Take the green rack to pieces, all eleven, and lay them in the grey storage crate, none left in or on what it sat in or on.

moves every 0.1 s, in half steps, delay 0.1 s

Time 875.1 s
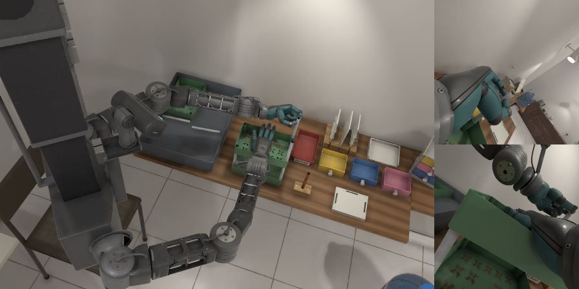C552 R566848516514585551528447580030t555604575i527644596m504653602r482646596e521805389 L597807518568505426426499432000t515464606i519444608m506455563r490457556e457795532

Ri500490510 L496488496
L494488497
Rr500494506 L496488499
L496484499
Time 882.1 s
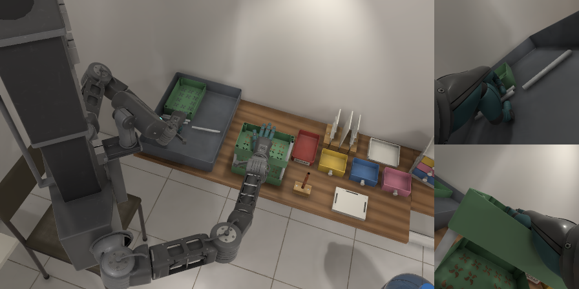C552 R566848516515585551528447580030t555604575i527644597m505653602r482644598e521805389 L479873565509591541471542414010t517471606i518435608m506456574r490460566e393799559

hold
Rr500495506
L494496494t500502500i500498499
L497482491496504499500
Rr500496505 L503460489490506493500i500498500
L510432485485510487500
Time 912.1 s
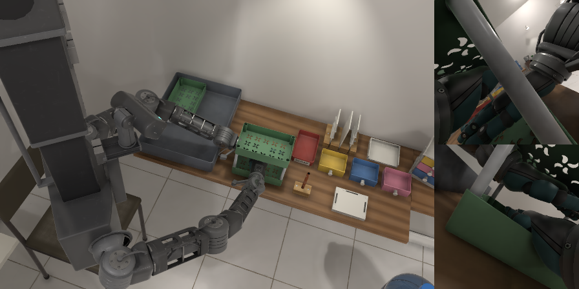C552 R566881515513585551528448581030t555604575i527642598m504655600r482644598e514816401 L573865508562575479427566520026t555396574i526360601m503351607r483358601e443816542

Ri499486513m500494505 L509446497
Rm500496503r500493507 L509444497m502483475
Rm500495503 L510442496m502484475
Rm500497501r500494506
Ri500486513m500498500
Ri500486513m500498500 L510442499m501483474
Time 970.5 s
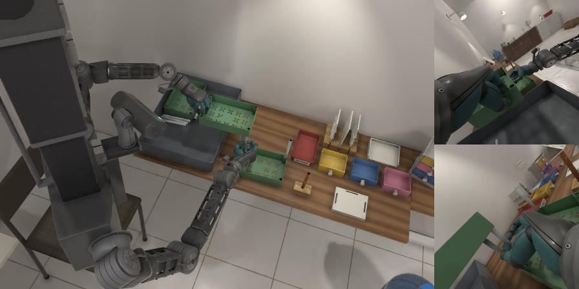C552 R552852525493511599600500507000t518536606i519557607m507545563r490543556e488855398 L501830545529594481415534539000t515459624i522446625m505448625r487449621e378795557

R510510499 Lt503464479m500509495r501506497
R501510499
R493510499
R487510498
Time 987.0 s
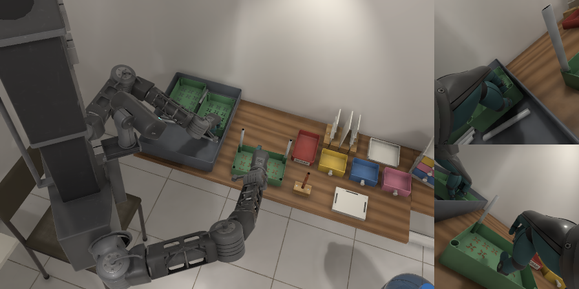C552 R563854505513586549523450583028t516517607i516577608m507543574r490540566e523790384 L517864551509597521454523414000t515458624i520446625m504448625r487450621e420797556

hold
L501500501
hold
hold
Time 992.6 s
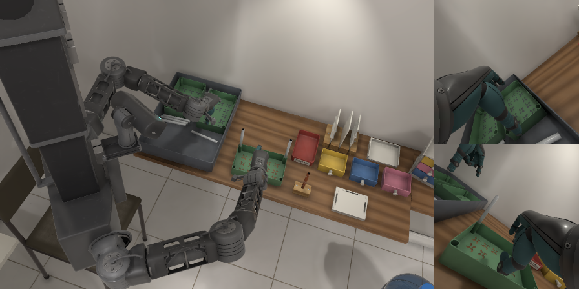C552 R563854505513586549523450583028t516517607i516577608m507543574r490540566e523789384 L514837556512595529456531416071t515512623i515395624m506456577r490461571e413788557

Rt504502501i500503502m500500502 Lm500500499
Rt527515504i500519507m499503518r500499507 Lr500500499
Rt546535497i502540505m497528545r499508533
Rt548554483i506551495m497579544r495549553
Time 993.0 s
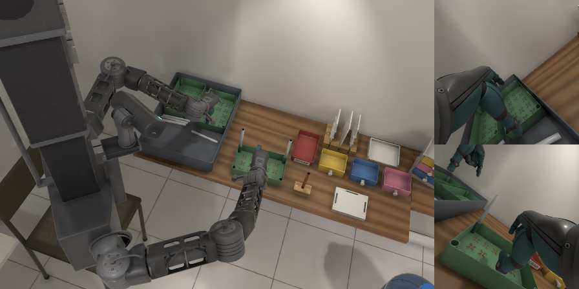C552 R563854505513586549523450583028t524520609i516583611m506543579r490539568e523790384 L514837556512595529456531416072t516512623i515395624m506456574r490460567e413788557

Rt525563469i508541487m499599514r493594532
Rt496555469i508522487m501581482r494592500
Rt488533478i505509492
Rt489514491i503507493m501513488
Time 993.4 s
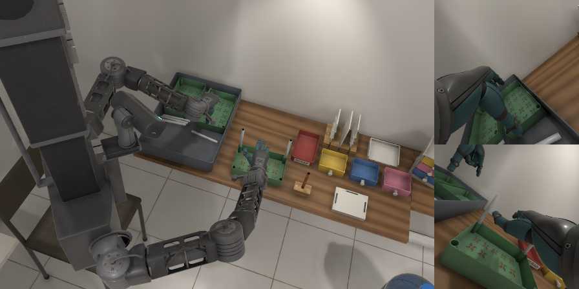C552 R563854505513586549523450583032t568595578i525638602m504647609r483632609e523789384 L514837556512595529456531416072t516512623i515395624m506456574r490460566e413788557

Rt491505500r500508492
R500506503 L500500500499500499500t500489501i500511501
R503516509 L501500499494502494500
R505534520t499501499 L506500497489506489500t500487501i500513500
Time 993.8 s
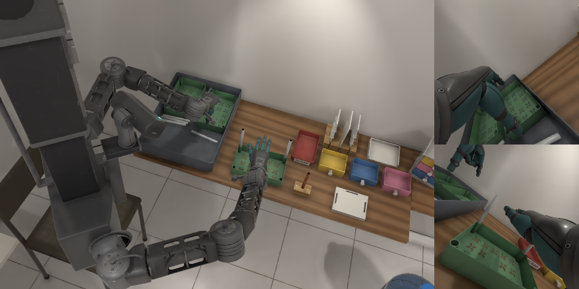C552 R563855505513586549523450583030t556603575i526644597m505654602r483644598e523790386 L514837556513595528456531416062t516506624i515402625m506456574r490460566e412789557

R510552533e483532554 L511498497482510481500t500490496i500513489
R510564538 L516496496478512477500t500488490i501514484
R510566535e473556555 L516496493475512477500t500487483i501511484
R508558526e477560542 L516496493473512476500t500490486i501510492
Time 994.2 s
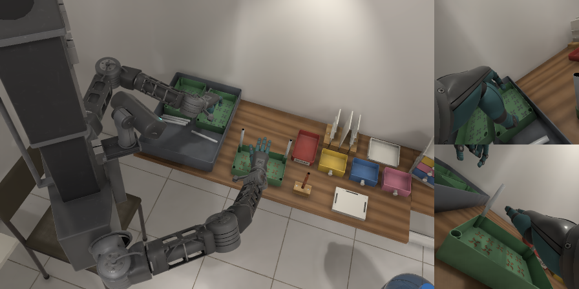C552 R564867512513587549523450584030t556604574i526644597m505654602r483645598e518799399 L517836554528595513454525415037t516490618i516420612m506456574r490460566e405791558

R506548511 L518498493473512473500t501489492i501510498
R500538503 L518498493473512473500t501490497i501505500
R500536500e493540501 L517500494475512474500t501495499i501505500
R500536500 L517500494475514474500
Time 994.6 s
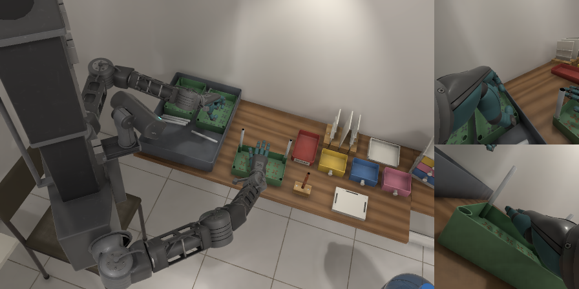C552 R565877514513587548523450584030t556604574i527644597m505654602r483645598e515808402 L522836552546588491450517415019t517477607i517430608m506456574r490460566e398793559

R500534500501502501500 L517500494473514473500
R499528501r500501499 L518498493473512473500t500499500
R499530499m499500500r500499501 L518500493473512476500t500499500
R496530496m499499501r499497503e491522506 L517502492473514476500t500497500
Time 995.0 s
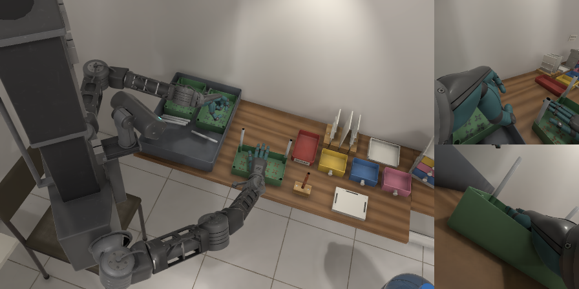C552 R566882514513586550523449582032t556604574i527646593m505655600r483647595e514813403 L526835550558576472446511417017t517477607i518432608m506456574r490460566e394795559

Ri500496504 L517502494475512474500t500500499i500502499
Ri500496505m499498503r499497504 L517502492475512474500t500496498i500505498m500500498r500500498
Ri500495506m499496504r499497504 L517502489473512476500t500499500i500501500m500500499r500500499
Ri500494507m499497504r499496505 L517504489472514474500t500495499i500503499m500500498r500500498
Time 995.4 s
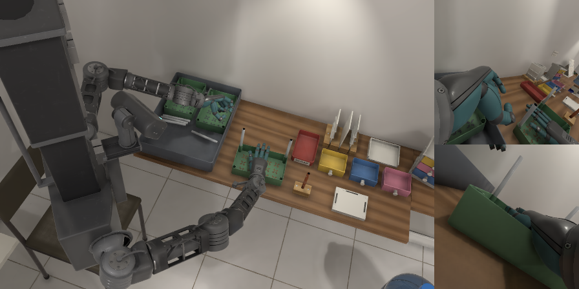C552 R566882514514586549523449583032t556604574i527647593m505656598r483647594e514813402 L531834548567557453439506421014t517475606i518434607m506456574r490460566e393798559

Ri500495506 L520506489475514474500t500500501i499498501m500500501r500500501
Ri500495506m499496505r499495505 L523512483476514476500
Rm499494506r499495506 L526522475475518477500m500500502
Ri499495506r499495506 L527532468475520480500i500499500
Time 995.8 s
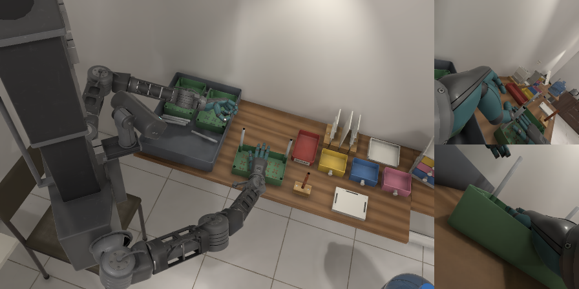C552 R566882515514586549523449583032t556604574i527646594m505656599r483647595e514814402 L536835544570533437432503427012t517472606i517434607m506457573r490460565e397803558

Rr499495506 L530534465478522483500
Ri499495507m499496504r499494506 L526534466480518486500e548536489
Ri500494507m499495505r499494506 L517524475487512490500e531534489
Ri500493509r499494506 L507516485493508496500e518520493
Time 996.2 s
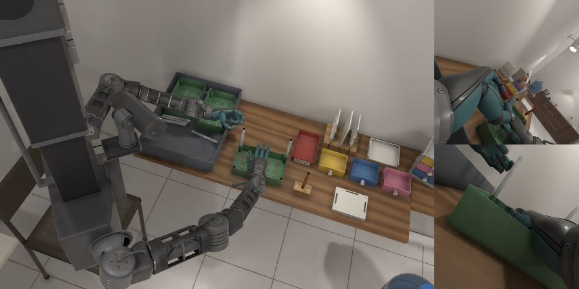C552 R567882515514586549523449583030t556604574i527646594m504652602r482646596e514814402 L542840537562512423422501438013t517473606i517433607m506457574r490460566e407811557

Ri500493508r499494506 L500506494e509506497
Ri500493509m499496504r499495505 Le503500500
Ri500492509
Ri499492510
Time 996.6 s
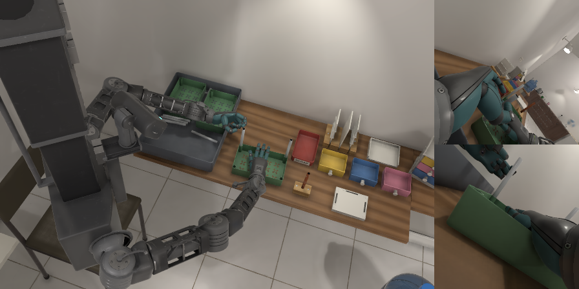C552 R567882515514585551523447582029t556604574i527646594m504650604r482643599e514814402 L544842535559508420420501440013t517473606i517433607m506456574r490460566e409814556

R492534491494500503500m500498503
R490538490496500501500m500498503
R490542490m500498503
R489546489496502501500i500491509m500499502r500497504
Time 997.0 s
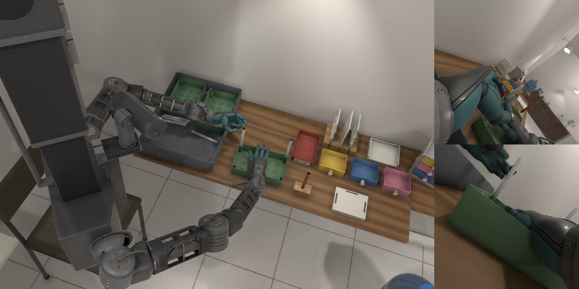C552 R567882515515585551522447582030t556604574i527646594m504652603r482643598e514815402 L544842535559508420420501440013t517473606i517433607m506456574r490460566e409814556

R489548489497502500500m500500501
R487548490496500501500i500491509
Ri499490510m499497503
Ri500490510m499495506
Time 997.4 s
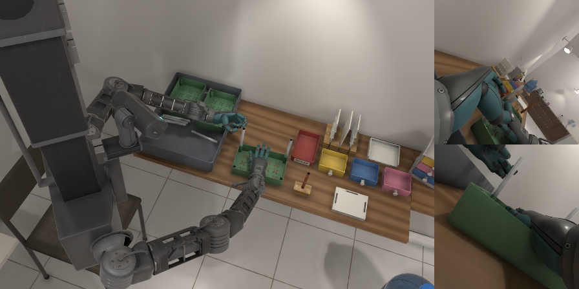C552 R567882515516585550522448583031t556604574i527645595m505656599r482645597e514815401 L544842535560508420420501440013t517473606i517433607m506456574r490460566e409814556

Ri500490510m499496505
Ri500491509m499498503 L497504494
Rm499498502 L499504490
Rm500496504 L504504484
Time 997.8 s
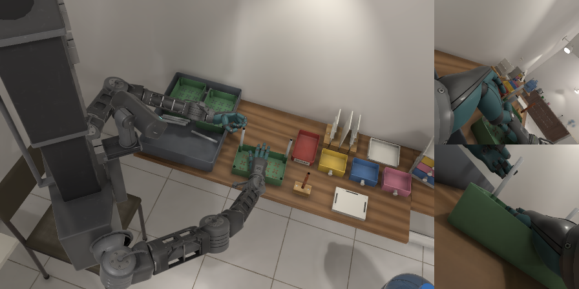C552 R567882515516585550522448582031t556604574i527644595m504656599r482645597e514815401 L544842535559508420420501440013t517473606i517433607m506456574r490460566e409814556

Ri500492509 L507506479
Rm500495506 L509506477499500499500
Ri500492509m500494507 L504504482
R486548489i500491510m500493507 L500504489
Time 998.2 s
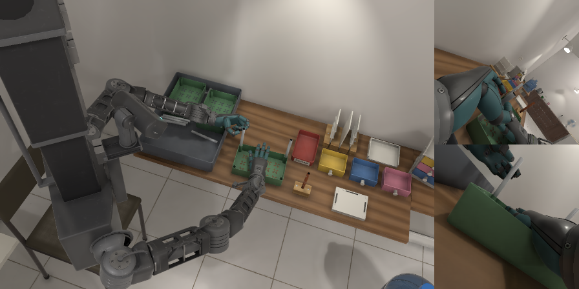C552 R567882515516585550522447582031t556604574i527644596m504656599r482644598e514815401 L547842532559508420420501440013t517473606i517433607m506456574r490460566e412816555

Ri500489511m500494506 L497504494
Ri500490511m500494506
Rm500493506r499497504
Rm500495504 Lt500495500i500505500
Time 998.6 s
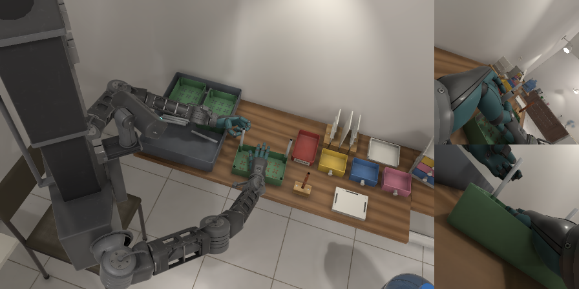C552 R567882515516585551522447582030t556604574i527644596m504655600r482644599e514815401 L548843531560508420420501440013t517473606i517433607m506456574r490460566e413817554

Rr499497504
Rm500497501r499497504
Ri499488512m500496502 Li501505500
Rm500498501r500495506 Li501505500
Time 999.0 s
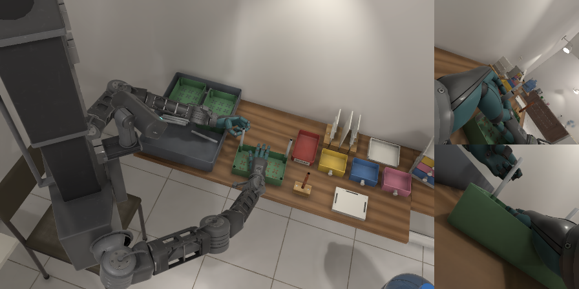C552 R567882515516585550522448582029t556604574i527645595m504651603r482647595e514815401 L548843531560508420420501440007t517469606i518437608m506457574r490460566e412817554

Rm500501500 Lt500502500i500505500
Ri500488512m500502499r500494507 Lt500504500i500505500
Rm500501500 Lt501500499i500501499
Ri500488512r500493507 Lt501496499i501503498m500500498r500500499
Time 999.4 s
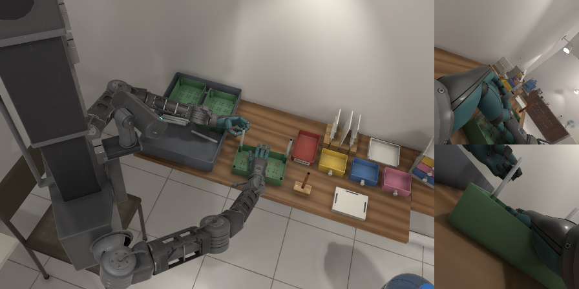C552 R567882515516585550522447582028t556604574i527644596m504650603r482647595e514815401 L548843531560508420420501440005t517470606i518442608m506457574r490460566e412817554

Rm500500501 Lt501492498i501504497m500500497r500500497
Rr500493507 Lt500493498i501505497m500500497
Ri499488512m500501500r500493507 Lt500494498i501506497m500500497r500500497
Rm500502499r500493506 Lm500500497r500500497
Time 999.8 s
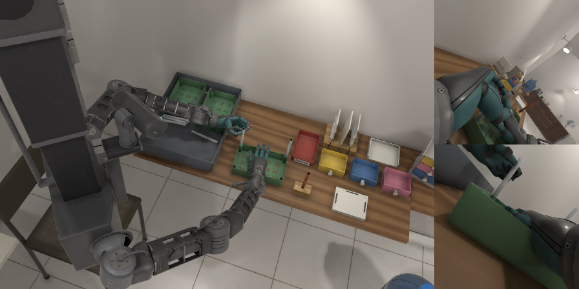C552 R567882515516585551522447582028t556604574i527643597m504651604r482647596e514815401 L548843531559508420420501440001t518466605i519443607m506456571r490460563e413817554

Rm500502498r500492507 Li501507497m500500497
Rr500493505 Lt500494498m500500497r500500497
Rr500494504 Lm500500497
Rr500496503 Lt501494497m500500497r500499497
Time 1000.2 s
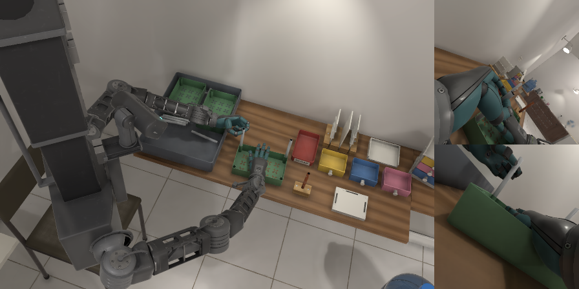C552 R567882515516585550522448582030t556604574i527644596m504654601r482643598e514815401 L548843531560508420420501440000t518465606i519444607m506456568r490460560e412817554

Rr499498502
Ri500486514m500500501r499500501 Lm500500497r500499498
L490504493
Rm500499502r500499502 L487506493m500499498r500499499
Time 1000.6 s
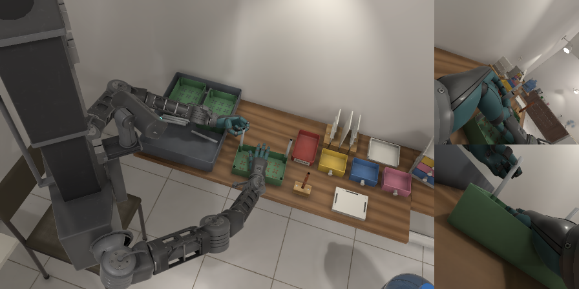C552 R567882515515585550522448582031t556604574i527645595m504656600r482644597e514814401 L548843531560508420420501440000t518465606i519444608m506456564r490459557e412817554

Ri500485515m500497504r500497504 L487506493
hold
Ri499485515m500496505r500496505 L492506494r499499499
Ri499484515m501496505r500496505
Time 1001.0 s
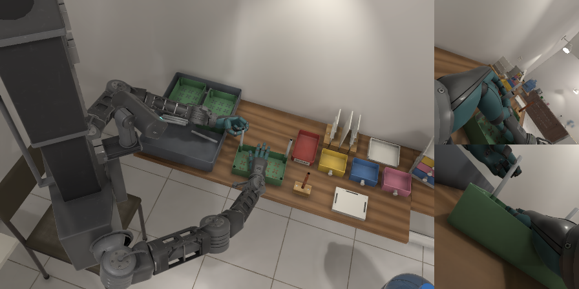C552 R567882515515585550522448582031t556604574i527644595m504656599r482644598e514815401 L547843531560508420420501440001t518465606i519443608m506455563r490458556e412817555

Rm501495505 Lt501494497i502508496
L494502497t501489494i502512493m500500501r500500501
L497498497t502486493i503514491
Rm500499500 L503492500496500507500t502485493i501515491
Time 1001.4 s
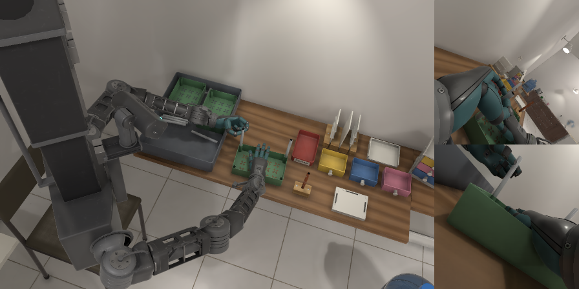C552 R567882515516585551522447582029t556604574i527643597m505653603r482644598e514815401 L547843531559508420420501440000t518465605i521444608m506455563r489457556e412817555

Rr500496504 L506490503491500511500t502485492m500500499
Rm500499501 L500492500496500504500r500500499
Rm499500500r500496504 L490494493506500492500
L483494489511500486500
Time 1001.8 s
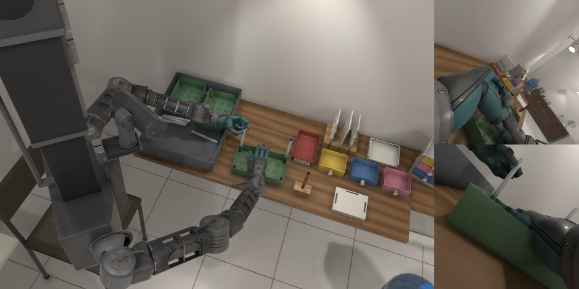C552 R567882515515585550522448582029t556604574i527644596m505652603r482644598e514815401 L548842531559508420420496440000t516465606i519444608m506455563r489457556e413815555

L480494486511500486500
Ri500484515m500500501 L489496491504500496500
L501496499494500506500
Rr500496505 L507496504490500513500
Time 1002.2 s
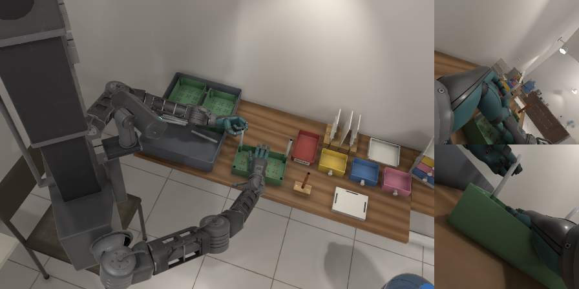C552 R567882515515585550522448582029t556604574i527644596m504653602r482644598e514815401 L547842530560508420420505440000t516464606i519444608m506455562r489457556e411818554

L508496506490500515500
Rr500497504 L500496503497500506500
L490498493507500493500
L483498489511500486500
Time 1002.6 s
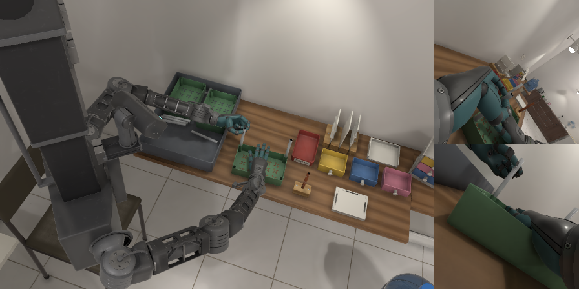C552 R567882515515585550522447582030t556604574i527644596m504654602r482645597e514815401 L548841531559507420420496440000t515465606i519444608m506455562r489457556e413814555

Ri499484516 L482500487511500486500
Rr500496504 L490500493504500496500
Ri499483516m501498502 L499500499496500507500
Rr500496504 L501498501496500510500
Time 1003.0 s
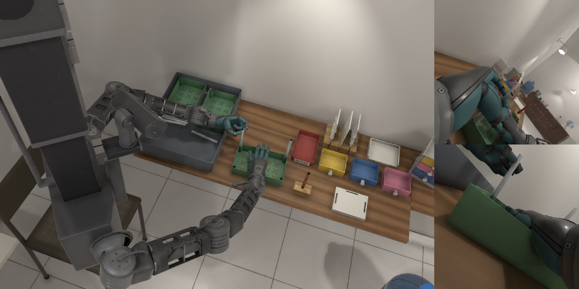C552 R567882515515585550522447582030t556604574i527645595m504653602r482645597e514815401 L547841530560507420420506440000t516465606i519444608m506455562r489457556e411818554

L499498499497500506500
Ri499484515 L496500499
Ri499484515m500500501
Ri499483515
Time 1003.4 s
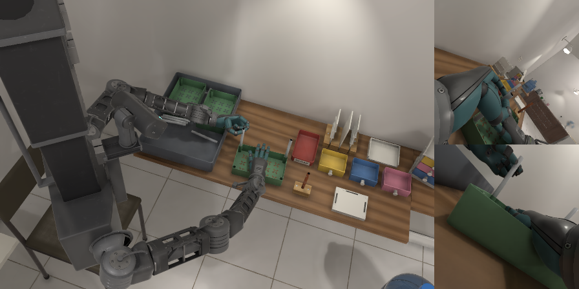C552 R567882515515585551522447582029t556604574i527644596m505653603r483644598e514815401 L547841531560507420420500440000t516465606i519444608m506455562r489457556e412816555

Rm500499501 L500498500497500506500t505485492
Ri499483515m500497504r500498503 L504498504493500513500
Rm500495505 L500498500497500506500
Rm500494506 L490498493507500493500
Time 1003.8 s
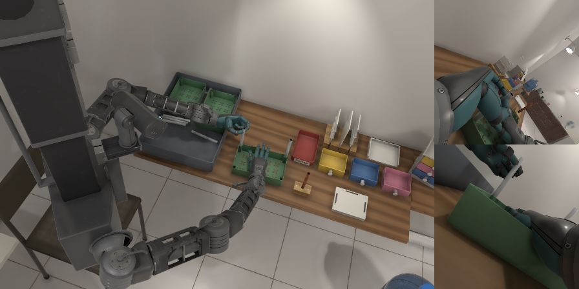C552 R567882515515585551522447582030t556604574i527643597m505655600r483644598e514815401 L548841531559507420420495440000t515465606i519445608m506455562r489457556e413814555

L482498487513500487500
Ri499484514m500497502 L480498486513500485500
Rm500493506r500497503 L489500491504500496500
Rm500497502 L501498499494500508500
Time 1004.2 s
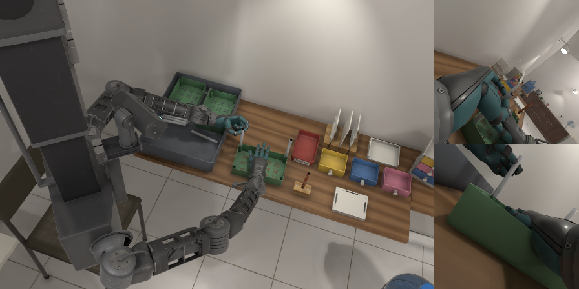C552 R567881515516584551522446581029t556604574i527642598m504654601r483645598e514816401 L547841530560507421420506440000t516464606i519444608m506455562r489457556e411818554

Rm500493506 L508498506490500515500
Ri498485514m500497501r499499501 L508498506489500517500t506485492
Rm500493505 L500498503496500507500
Ri499486513m500496502 L489498494507500493500
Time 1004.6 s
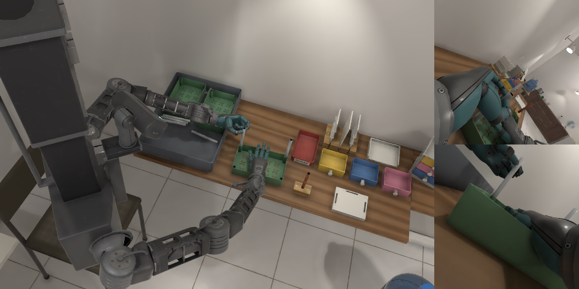C552 R567882515516584551522446581029t556604574i527642598m504654602r482644599e514815401 L548841531559507420420495440000t516465606i519444608m506455562r489457556e413814555

Rm500499499r500498502 L482502487513500487500
Rm500501497 L480502486513500485500
Rm500502497 L489502494504500496500
Rm500501501 L500500500494500508500
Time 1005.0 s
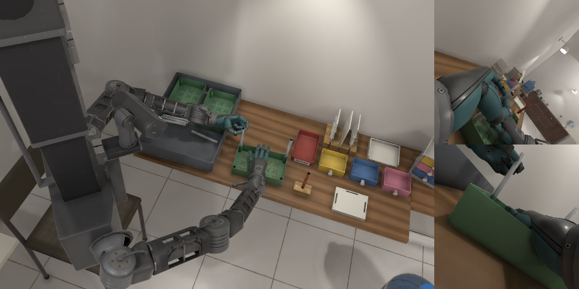C552 R567882515515585550522448582028t556604574i527644596m504650603r482645597e514815401 L547840530560507420420506440000t517465606i519444608m506455562r489457556e411818554

Ri499484516m500501501 L503500503493500510500
Rm500499503 L499500499497500506500
Ri499483516m500501500
Ri499482517m500500501 L493498499
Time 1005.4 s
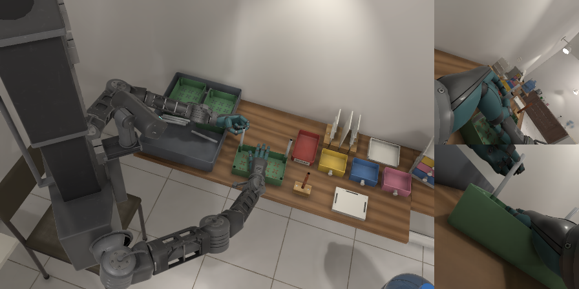C552 R567882515515585550522448582030t556604574i527645595m504652602r482645597e514815401 L548840530560508420420501440000t517465606i519444608m506455562r489457556e412816555

Rr500497503
Rm500500501 L494500497
Ri499482516
Rr500497504
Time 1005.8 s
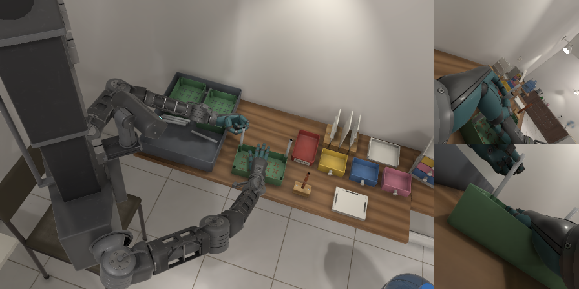C552 R567882515515585550522447582030t556604574i527644596m504654601r482644597e514815401 L548840531560508420420501440000t517465606i519444608m506455562r489457556e412815555

Ri499482516m500499501r500498503 L494500497
Rm500498502 L493496496
L493494496
L494492497
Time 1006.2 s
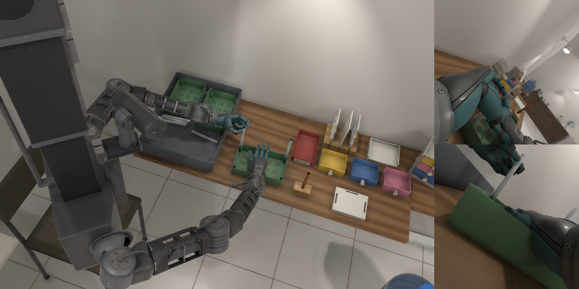C552 R567882515515585551522447582030t556604574i527643597m504656600r482645598e514815401 L547839531560508420420501440000t517465606i519444608m506455562r489457556e412815555

Rm500497503 L496492499
L496490496
Ri499484515m500497503r500498502 L494490497
Rm500497503 L494490497
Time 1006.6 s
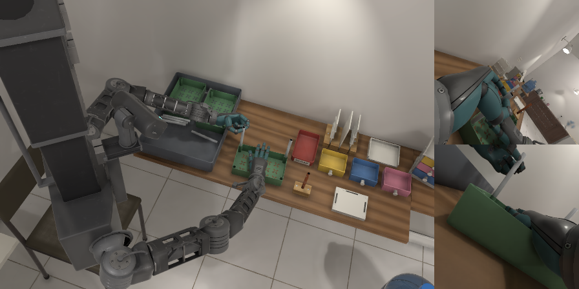C552 R567882515515585551522447582030t556604574i527643597m504655600r482645598e514815401 L547838531560508420420501440000t517465606i519444608m506455562r489457556e411815555

Rm500496503 L496490499
Rm500496503 L497490497
Ri500484515m500497502r500499501 L494488497
Rm500497502 L492506497t503486493i503515490
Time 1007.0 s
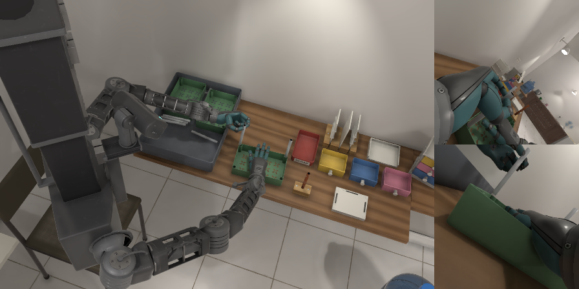C552 R567882515515585551522447582030t556604574i527643597m504655600r482644598e514815401 L548835531560507420420502440000t519465606i519444608m506455562r489457556e412813555

Ri499485514m500499499 L492500497
Ri499485514m500498500 L493496496
Rm500500498r499500500
Ri499485514 L494502497
